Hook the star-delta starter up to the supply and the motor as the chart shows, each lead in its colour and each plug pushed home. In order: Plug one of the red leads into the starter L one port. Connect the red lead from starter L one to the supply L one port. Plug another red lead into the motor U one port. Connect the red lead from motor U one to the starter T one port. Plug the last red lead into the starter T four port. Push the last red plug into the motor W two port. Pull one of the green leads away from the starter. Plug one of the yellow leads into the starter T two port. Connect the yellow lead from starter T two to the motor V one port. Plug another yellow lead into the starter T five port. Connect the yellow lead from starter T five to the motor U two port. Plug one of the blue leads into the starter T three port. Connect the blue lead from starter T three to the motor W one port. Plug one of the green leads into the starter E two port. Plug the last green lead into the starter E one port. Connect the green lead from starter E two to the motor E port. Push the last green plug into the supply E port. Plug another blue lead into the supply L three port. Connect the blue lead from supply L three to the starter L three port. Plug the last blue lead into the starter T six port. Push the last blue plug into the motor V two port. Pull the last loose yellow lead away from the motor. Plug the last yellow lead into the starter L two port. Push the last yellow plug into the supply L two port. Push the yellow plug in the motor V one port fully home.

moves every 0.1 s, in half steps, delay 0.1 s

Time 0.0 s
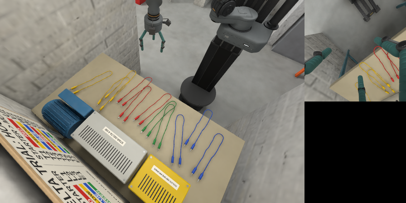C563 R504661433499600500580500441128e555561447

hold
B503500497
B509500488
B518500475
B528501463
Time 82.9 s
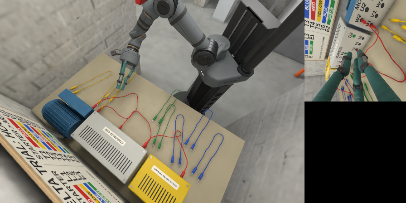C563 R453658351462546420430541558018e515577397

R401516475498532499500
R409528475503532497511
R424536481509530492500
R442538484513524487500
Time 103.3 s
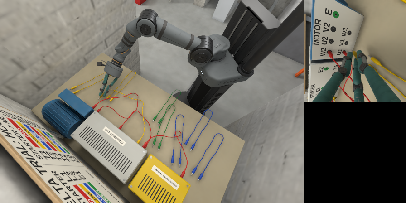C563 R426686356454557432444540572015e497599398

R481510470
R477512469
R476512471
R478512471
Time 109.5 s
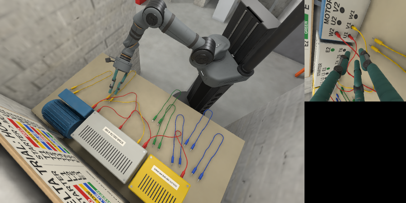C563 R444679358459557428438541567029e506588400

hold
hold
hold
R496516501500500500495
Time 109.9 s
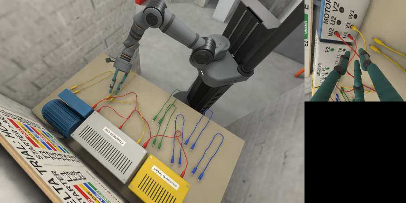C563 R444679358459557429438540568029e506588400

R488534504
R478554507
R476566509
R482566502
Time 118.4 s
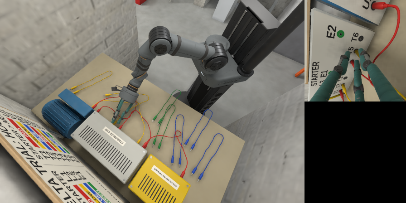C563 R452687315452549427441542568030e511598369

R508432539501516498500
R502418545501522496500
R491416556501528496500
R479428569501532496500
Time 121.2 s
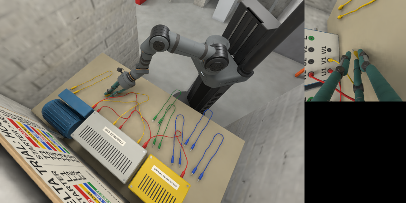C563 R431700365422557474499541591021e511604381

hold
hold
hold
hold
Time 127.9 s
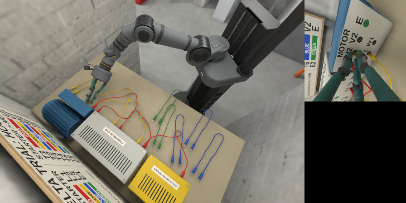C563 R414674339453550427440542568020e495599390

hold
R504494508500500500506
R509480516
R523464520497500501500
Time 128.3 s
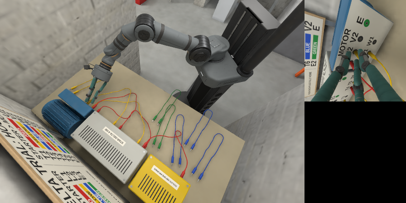C563 R415672341453549427440542568028e495597391

R537452523495500502500
R556448517495500502500
R577450503492498504500
R591462480
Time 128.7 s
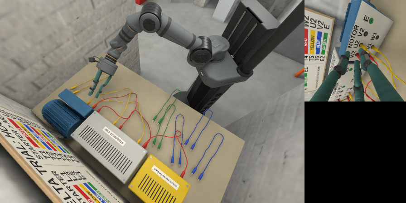C563 R425662345451546426439543567030e501589393

R593482456497500501500
R593496439
R590502434501498498500
R590502435
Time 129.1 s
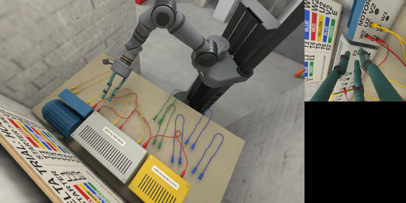C563 R445658335450544425439543566030e514578386

R591500436501500496500e557478450
R591500436e562478449
R590500434e559480450
R587502437503498499500
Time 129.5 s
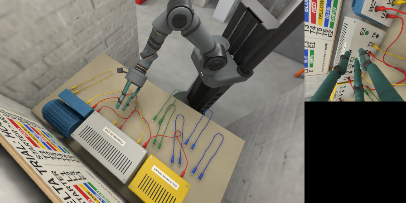C563 R465658321450545426440544567030e526573376

R587502437503500499500
R589500437
R591500436501500498500
R590500435e574488451
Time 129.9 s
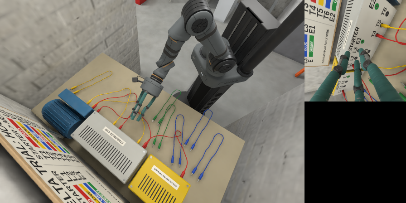C563 R484658307450546426440543567030e540570365

R589502437503500499500e580494451
R591502438503500499500e583496454
R589500437e586496458
R587500437503500499500e582496458
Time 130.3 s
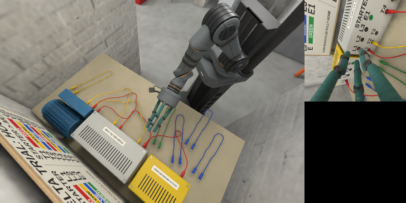C563 R507658292451547427441543568030e561568353

R589500437e574494456
R589500437501502498500e570494454
R591500438501502498500e576496458
R588502439e576500463
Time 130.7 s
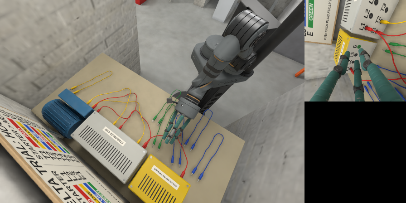C563 R524658280450548428442544569030e573567345

R589500437502500501500e573500459
R589500437e569498458
R589502437503502499500e566500455
R586512439e559506450
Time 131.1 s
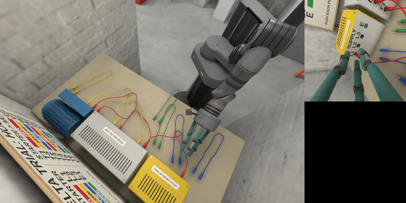C563 R546659264450549429442543570030e593567334

R581528441e551520443
R572548449503500497500e540536438
R561570457506500496500e528544429
R547584467506500496500e520556429
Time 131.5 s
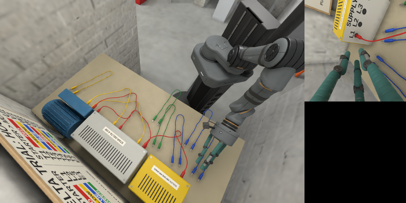C563 R561667254451552430444542571030e601571325

R533586477506500496500e513560437
R526576486506500496500e509556448
R518556491504500495500e506540470
R510536495
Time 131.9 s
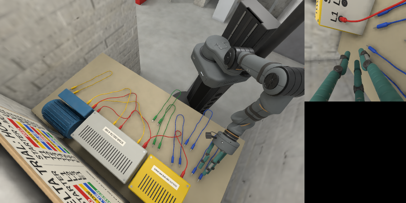C563 R569686249452556433446541573030e606586309

hold
hold
hold
R500500500
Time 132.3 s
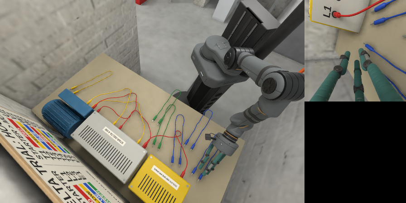C563 R569687249452557433446541573030e606587309

R495508502
R485522507
R475536511
R472550507
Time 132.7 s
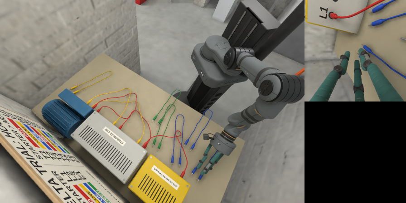C563 R567690250452557433446541573030e604589308

R478550501502500501500
R486542497
R495524496500500500494
R499512497
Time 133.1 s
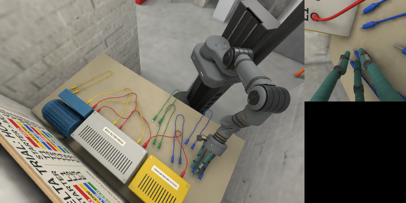C563 R563700250452557433446540574030e600599303

hold
hold
R496506501502502501476
hold
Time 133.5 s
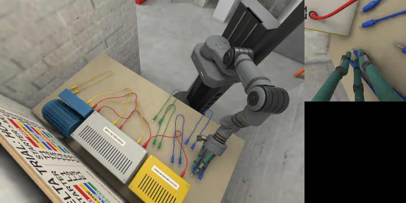C563 R564701250452557433446541573020e600600303

hold
hold
hold
hold
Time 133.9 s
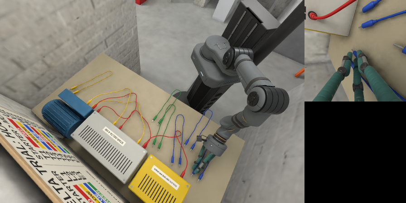C563 R563701250452557433446541574016e600600303

R497500501
R499490504
R502478505
R506464506
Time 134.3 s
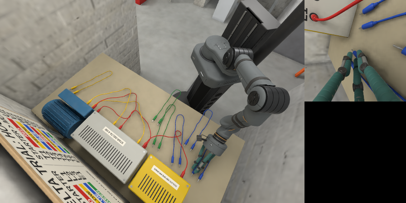C563 R563699250452557434446540574016e600598303

R510456508
R508462507
R505472504
R502484501
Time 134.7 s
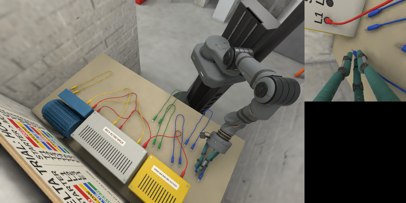C563 R565691252452557434446540574016e602590307

hold
R500500500
hold
R499498502
R496484505
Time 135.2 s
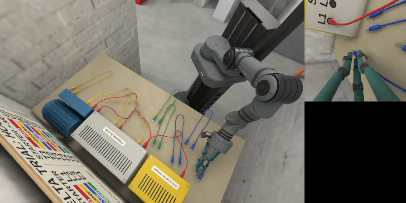C563 R565690252451557434446540574016e602589307

R490464511497500501500
R481442519
R476426526495498502500
R473414529494498504500
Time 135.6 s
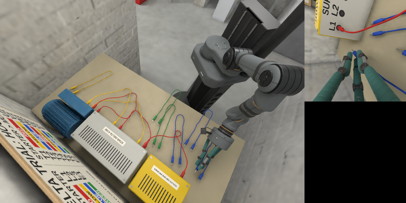C563 R561678256451555432445541573016e599579314

R471406530494500504500
R466404533494500504500
R462410536494500504500
R455424538494500504500
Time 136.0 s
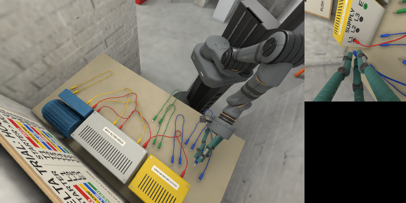C563 R555660262451551430444542571016e596567326

R452444541
R447456545
R433466555503500499500
R418478561503498497500
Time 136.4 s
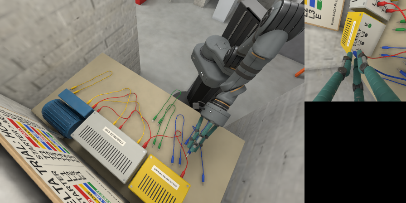C563 R542647274450550429443543570016e592557347

R411490563505498498500
R414502561505500498500
R416508560505500498500e453504526
R415512562503500497500e450512523
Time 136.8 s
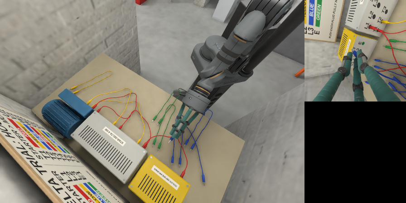C563 R523647287452553430443542571016e582556355

R417518563503500497500e444516521
R421528560505500498500e437520519
R424538555e425526517
R436544546503500499500e423530514
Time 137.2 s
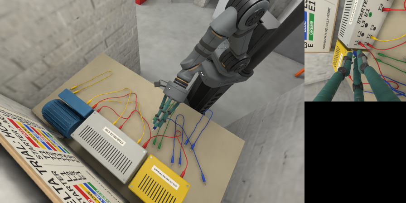C563 R507651299453556432444541572016e572558358

R450548534e429532510
R464552526502500501500e435536505
R473556518e440542503
R477558513500500500500
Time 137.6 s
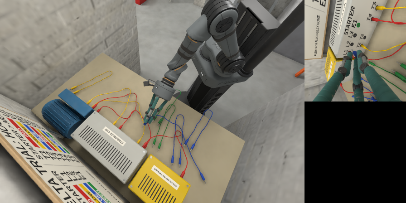C563 R496663306454557432443540572016e555566361

R480562510
R482562511
R482562511
R482558504
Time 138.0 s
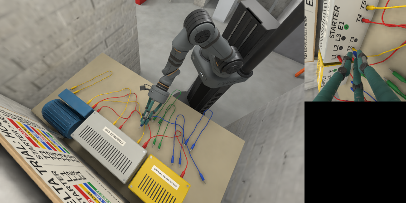C563 R491678309454557432443541572016e540579361

R479550495
R478540484502498501500e482540485
R477528475e492528480
R476518471e491520476
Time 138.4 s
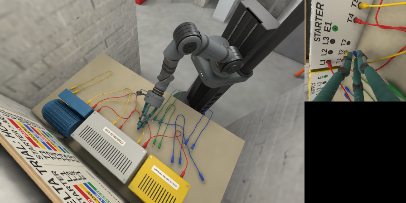C563 R487687307455557431443540571016e535587360

R477512469e494514475
R478510471e499514478
R481508475
R486504480
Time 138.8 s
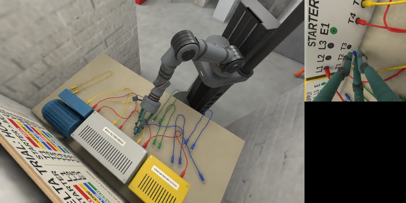C563 R481690299455557431443540571016e533592354

R492502491
hold
hold
hold
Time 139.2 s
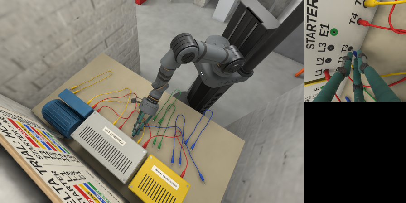C563 R480690298454557432443540572016e533592353

hold
R498500495
R495500490
R495500490
R495500490
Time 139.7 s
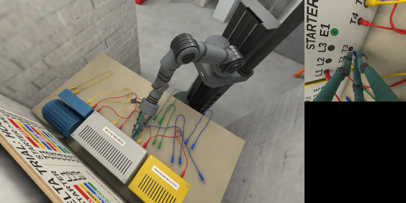C563 R480690297454557432443540572016e533593352

R495500490
R494498492
R496500494
hold
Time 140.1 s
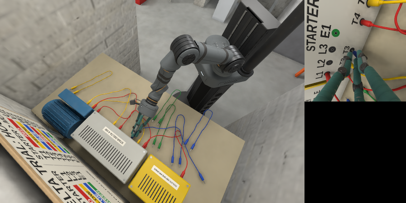C563 R479690295454557432443540572016e533593351

hold
R496500492497500501500
R493500489495500502500
R492500487494500504500
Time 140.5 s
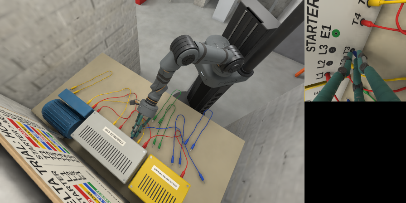C563 R478690294454556431443541571016e533594351

R492498487494500506500
R491498482
R487498477497498503500
R487498477
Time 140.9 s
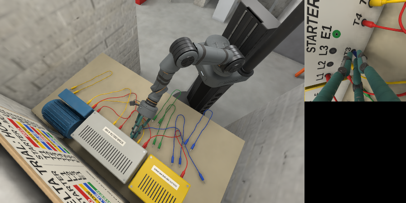C563 R477690293453554430442541571016e532596350

R493500485
R498498493
R502498501
R504498501
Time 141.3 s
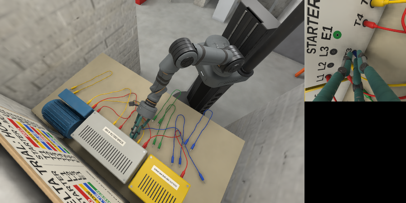C563 R477690293453553430442541570016e532596350

hold
hold
R504498501498500499515
R504498501498500499508
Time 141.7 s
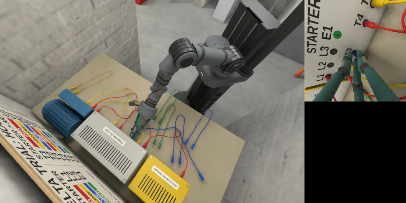C563 R477690293453552429442542570017e532596350

hold
hold
R504500508
R514494522
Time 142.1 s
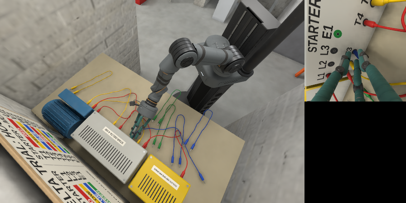C563 R478690294453552429442542570024e532596351

R524488534
R531486540
R537486546500498500500
R542482557
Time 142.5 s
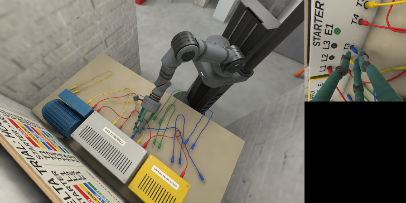C563 R483687301452552429442542570024e534593355

R546480562
R547480560
R545466547500494500500
R540440524500486500500
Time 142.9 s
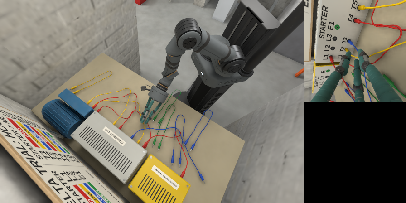C563 R494681315453552429441541569024e537584368

R536418500501478498500
R535408478501474498500
R545418460501470498500
R562442443500468500500
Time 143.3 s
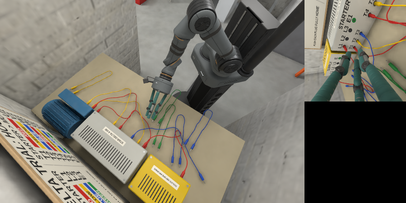C563 R503663312467553422429541558024e547568369

R573466430497470501500
R579484423496472501500
R581496422496472499500
R581500424496472499500
